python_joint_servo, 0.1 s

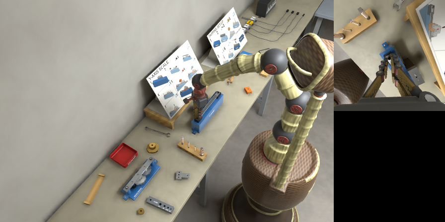R joints -2 -2 30 103 0 48 127, 509 14 122, 1 -1 -100, 82 -57 1, 7. Torso joints 163. Base. Camera 13 1050 1472, 38 -54 -75, -86 -51 -7
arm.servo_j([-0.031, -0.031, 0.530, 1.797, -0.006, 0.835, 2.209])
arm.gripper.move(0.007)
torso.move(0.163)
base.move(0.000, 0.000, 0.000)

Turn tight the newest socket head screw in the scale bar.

arm.servo_j([-0.036, -0.035, 0.532, 1.801, -0.003, 0.831, 2.744])
arm.gripper.move(0.000)
